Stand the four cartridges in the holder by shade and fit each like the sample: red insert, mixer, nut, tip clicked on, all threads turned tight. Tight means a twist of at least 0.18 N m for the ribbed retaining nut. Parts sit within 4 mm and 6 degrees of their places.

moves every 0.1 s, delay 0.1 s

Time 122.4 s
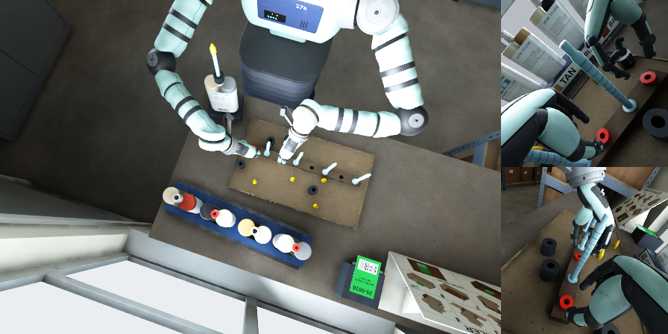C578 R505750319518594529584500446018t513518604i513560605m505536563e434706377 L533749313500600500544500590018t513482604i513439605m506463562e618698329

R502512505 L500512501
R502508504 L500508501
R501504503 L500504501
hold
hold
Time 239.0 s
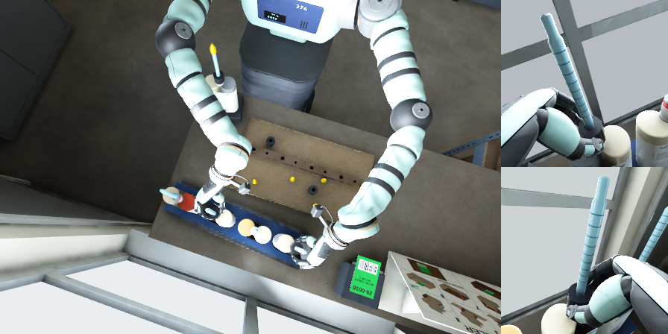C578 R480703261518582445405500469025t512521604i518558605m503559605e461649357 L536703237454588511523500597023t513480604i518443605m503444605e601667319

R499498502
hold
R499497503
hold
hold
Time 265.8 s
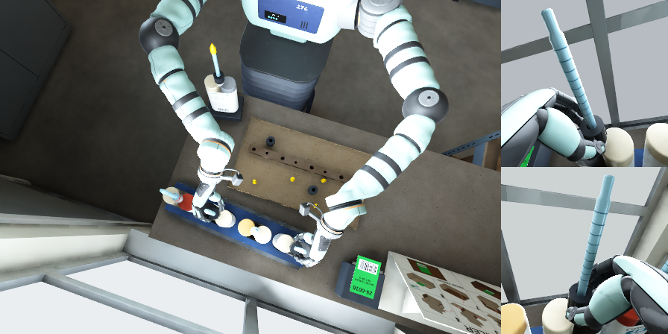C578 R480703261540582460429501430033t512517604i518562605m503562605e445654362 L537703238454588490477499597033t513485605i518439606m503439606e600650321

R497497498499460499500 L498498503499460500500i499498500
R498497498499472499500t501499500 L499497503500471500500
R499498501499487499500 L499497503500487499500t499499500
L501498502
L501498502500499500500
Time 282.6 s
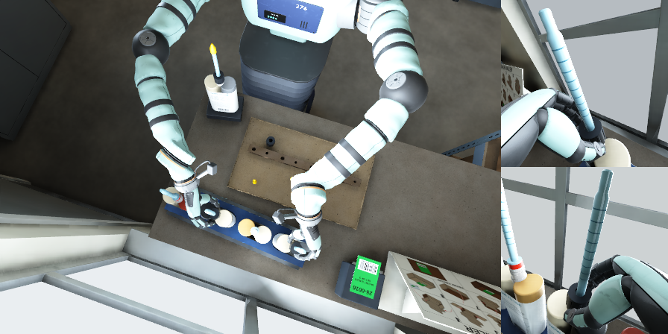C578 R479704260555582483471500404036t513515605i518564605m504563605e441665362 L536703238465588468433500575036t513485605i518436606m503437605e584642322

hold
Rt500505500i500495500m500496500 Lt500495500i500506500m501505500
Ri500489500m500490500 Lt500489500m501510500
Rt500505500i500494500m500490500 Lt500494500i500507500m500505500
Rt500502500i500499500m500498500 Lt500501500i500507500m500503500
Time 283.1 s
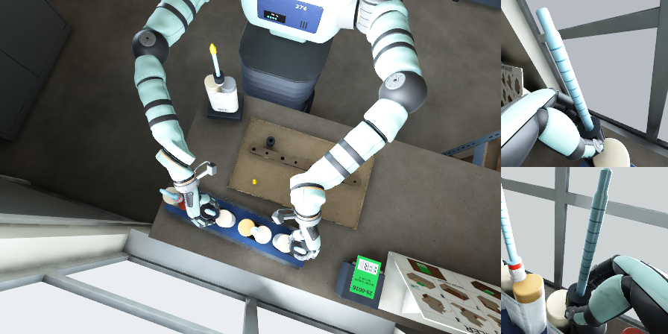C578 R479704260555582483470500404027t513518605i518558606m504558606e441665362 L536704238465588468433500575026t513481605i518441606m504442606e584642322

Rt501512497i500493498m500500499 Lt501489497i500508498m500504498
Rt502522494i499487496m500497498 Lt502477493i499514495m500508497
Rt502522493i499486495m500494497 Lt502475492i499514495
R501498503500502500500i499484495m500492497 L501498502500503500500t502478493i499513496
R501498503500513500500 L502498500500517500500
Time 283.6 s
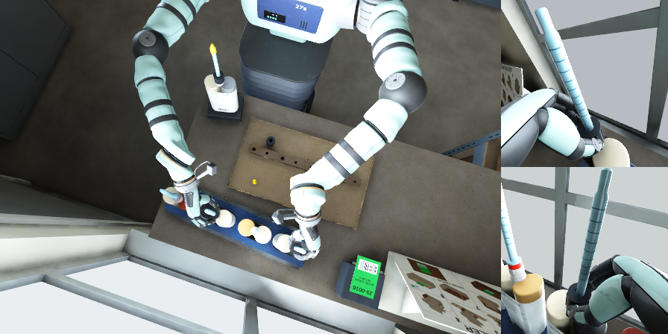C578 R479704260555582482469500405024t512521604i517558605m503558605e441664362 L536704238464588469435500576023t512479604i518443606m503443605e585642322

R502498504500525500500t503521493 L502499500501531500500
R503499505500534500500 L503499500501538500500t501476492i499515495m501507497
R504499504500539500500 L502499499500538500500t501474490i499517494m501508497
R503498503500539500500t504524492i499482494m500491497e533485489 L501498499499525501500t499471489i500519493m501509497
R501498503499534500500t505526491i499481494m500489497 Lm501508498
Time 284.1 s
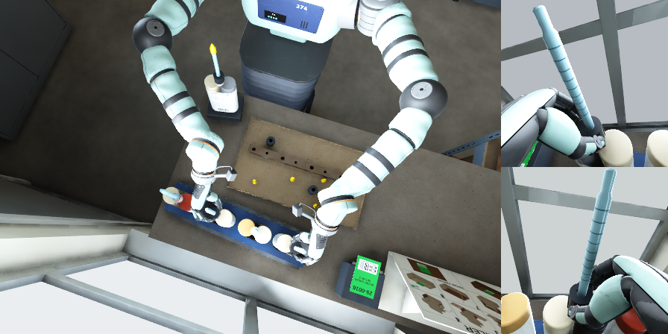C578 R480704260535582455421500439023t510522604i518556605m503559605e449652360 L536704238454589494486500599022t518480605i517444605m503445604e599650321

R500498504499521500500t507528490i499480493m501488496 L500497502t496471488m501506498
Ri499481493m501487495 Lt495470488i499517494
hold
Rt510528490
Lt494470488
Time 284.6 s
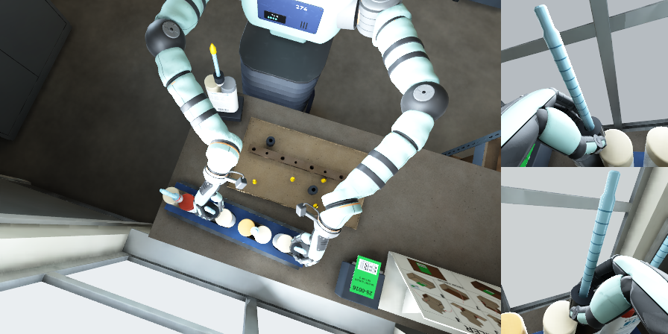C578 R480704261526582448411500454023t508522604i517555606m504559606e454651358 L536704237454588494487500599022t517480605i517444605m503445604e600650321

Rt508522493i500486495m500490496 Lt496477493i500513496m501505499
Rt502507499i500495499m500497499 Lt498492498i500504499m500502500
Rt500499500i500501500m500501500 Lt500501500i500499500m500499500
Rt500499500i499501500m500501500 Lt500501500i500499500
R499499502500498500500t500498500i499502500m500502500 L500498503500497500500t500501500i500498500m500498500
R498499501500487500500t500498500i499502500m500502500 L499499504500484500500t500501500i500498500m500498500e485487502
R497499501501475500500t500495500i500506500m500505500 L498499505500470500500t499505499i500494500m500494500
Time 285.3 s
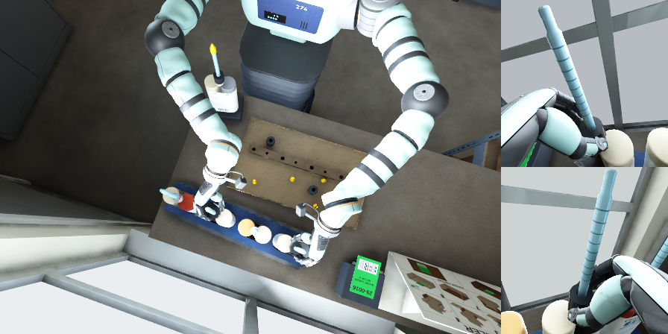C578 R480704260530582451415499447029t509519604i517559606m504562606e452651359 L536704238454588490477499597028t518483605i518441605m503443604e598647321

R496499501501466499500t502495500i500506499m500503499 L497497505500462499500t497504499i500494500
R496499500500461499500t503497500i500505499m499501499 L497497504499462499500t496502499i500497500
R497498498499462499500t503499500i500501499 L498497503499475499500t496500500i500499500m500498501
R498497498499467500500i500499500 Lt498499500
R500497499499480500500
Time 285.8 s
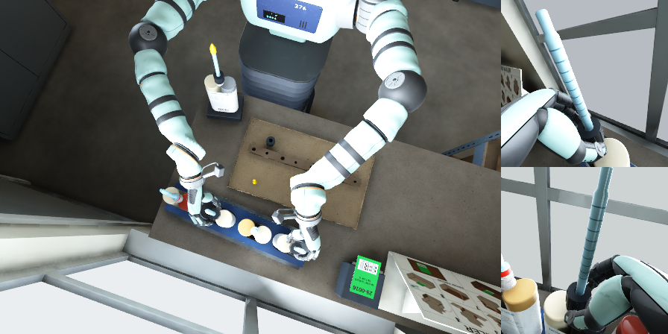C578 R479704260553582480464501407037t512515604i517564605m503564605e441662362 L535704238465588468433500574037t514486604i518437605m503437605e584642322

R501497501499492499500t501500500 Lt499499500
hold
hold
hold
hold
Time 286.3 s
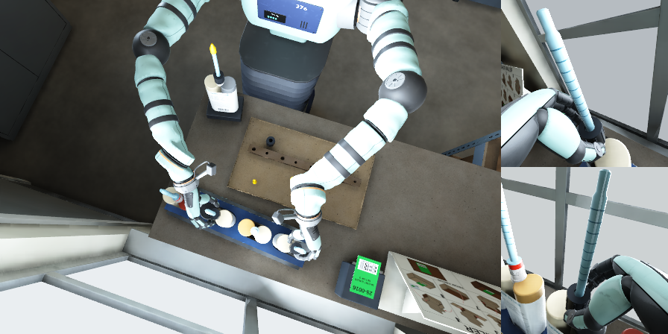C578 R479704260555582483471500404037t512515604i517564605m503564605e441664362 L536703238465588469433500575036t513485604i518437605m503437605e584642322

R501499502500501500500t500505500i500495500m500495500 Lt500495500i500505500m500506500
Rt500511500i500489500m500489500 Lt500489500i500511500m500511500
Rt500504500i500498500m500499500 Lt500496500i500502500m500501500
Rt501513497i500493498m500498499 Lt501488497i500505498m500501498
Rt502523492i500486495m501495497 Lt502478493i499511496m501505497
Rt503527490i500482494m501492497 Lt503473490i499516495m501508497
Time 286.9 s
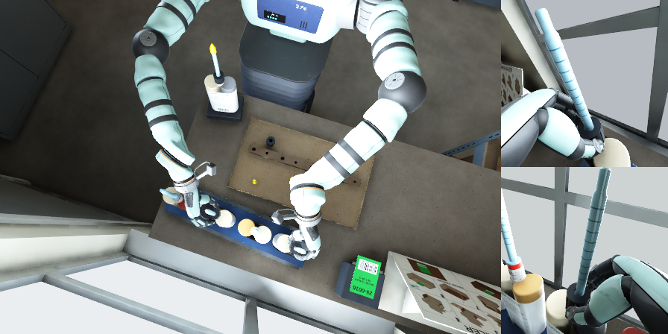C578 R479704260555582483470500405026t513521604i518559605m503559605e441664362 L536704238465588469433500575025t513479604i518442605m503441605e584642322

Ri499482494 Lt502475491
R501497502500502500500t503526490i499481493m500490497 L501498501500502501500t502474490i500518494m500510497
R501497503500511500500 L502498501500512501500
R502498504500520500500 L502498500500523500500
R502498504500525501500e512472498 L503498500500528500500t501473489
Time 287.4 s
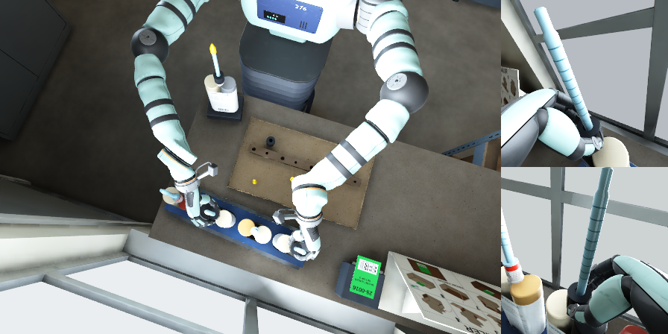C578 R479704260554582480464501407023t512522604i519558605m504558604e441662362 L535704238463588472439500579023t514479604i519443605m503443604e587642322

R502498504499525500500 L502498500500528500500e522511498
R500497503499517500500 L501498500499519500500
Rt509525491 Lt497472489m501506499
hold
R498498502
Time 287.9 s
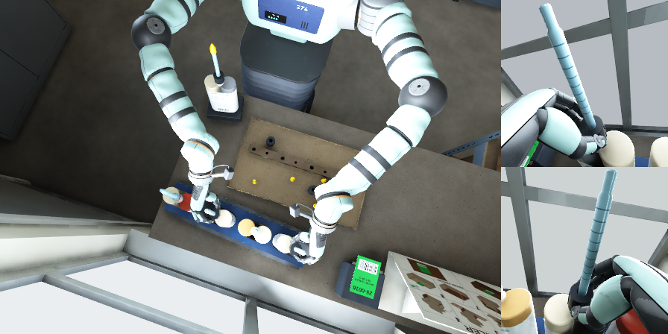C578 R479704261544582464436500423023t508524603i520558605m503560605e445652362 L536704238456589486471501596022t518480604i518443605m503445604e596645322

Rt511525491i497481493m500488496 Lt495471489
Rt509519494i497485496m500491497 Lt496478493i499513497m500504499
Rt503507499i499495499m500497499 Lt498492498i500504499m500501499
Rt499500500i501500500m500501500 Lt500501500i500499500m500499500
Rt500499500i501501500m500501500 Lt500501500
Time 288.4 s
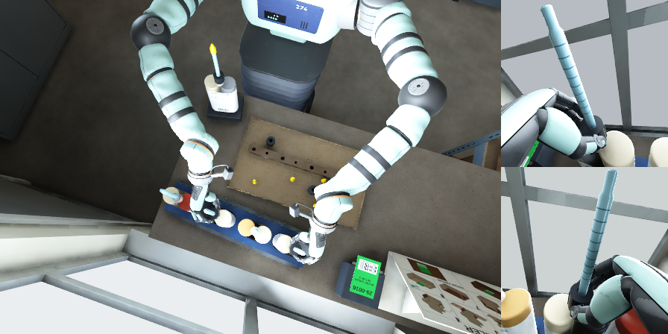C578 R479704260544582464436500423024t508523603i519558605m503560605e445652362 L536704238456588486471501596023t518480604i518442605m503445604e596645322

Rt500499500i500502500m500502500 Lt500502500i500499500m500498500
Rt500499500i500502500m500503500 Lt500502500i500498500m500497500
Rt501495500i500504500m500504500 Lt499505499i500495500m500493500
Rt503494500i499503500m500501500 Lt497504500
Rt504495501i498501500 Lt496502500i500498500m500496501
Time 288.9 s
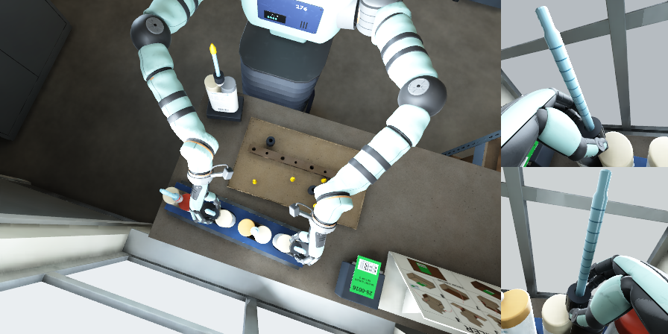C578 R479704261544582463435500424033t508518604i520563606m503564605e445652362 L536704238455588486472501596034t518485604i518438605m503439604e596646322

R501498501t503498501i498500500
Lt498499500
Rt501501500 Lt498499500
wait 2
Rt501500500
L500498503
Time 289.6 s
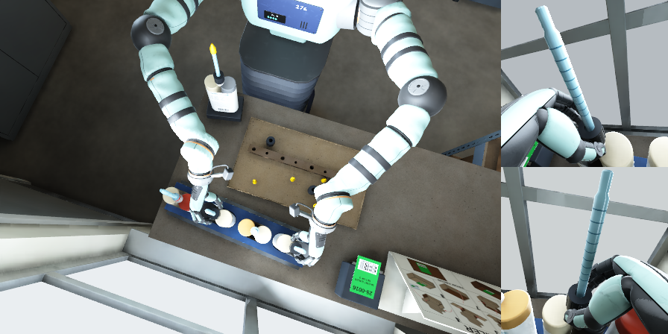C578 R479704260544582463435500424036t512515604i518563606m503564605e445652362 L536704238455588486472500596036t513485604i518437605m503437605e596646322

L500497503
hold
hold
hold
R495490506t500498500i500502500m500502500 L503492503t500502500i499498500m500498500
R490480511 L507485504
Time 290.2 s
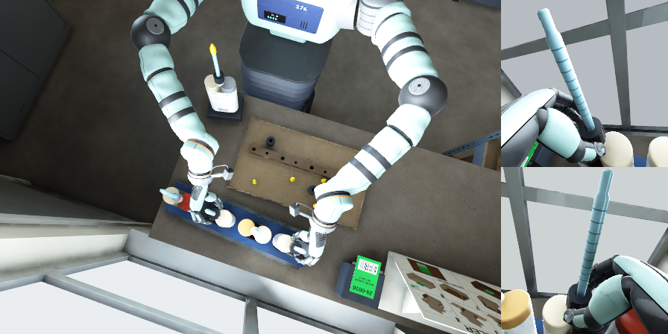C578 R479703260544582463435500424036t513515604i518563606m503564605e444651362 L536703238455588487472500596036t513485604i518437605m503437605e597645322

R488475515500498499500 L509482506
R489477519500495499500 L510483507500500501500
R497486522500492499500 L510490509500501501500
R507496525500490498500 L511498512
R517506531500486497500 L515507518500502501500
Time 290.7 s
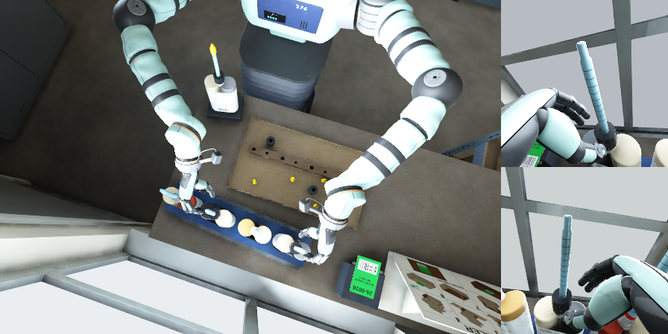C578 R475694268547581466441500419039t513514604i518565606m503566605e436645369 L541697240454588487472500596039t513487604i517435605m503435605e603641324

R525511536501481497500e483502513 L518514523500503501500
R530512539501477497500 L520519526500504501500
R531513539501475496500 L520522527500505502500
R528514536501475495500 L518524527501505502500e524508507
R525516532501477495500 L517525527501505502500e522509507
